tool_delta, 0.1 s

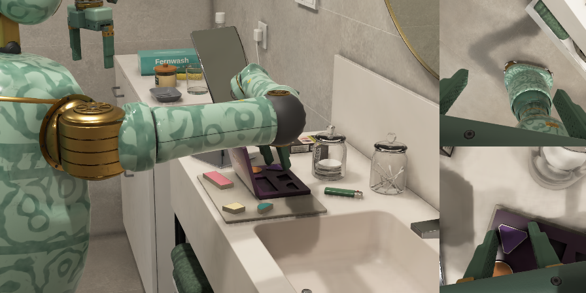R 127 566 1503, 29 91 29, 71 0 -70, 40. L -294 360 1630, 0 100 0, 73 0 -69, 110. Base. Camera 603, 0 33 94, 100 0 0

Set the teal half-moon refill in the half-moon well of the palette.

R500510481 L500500500 B500500500
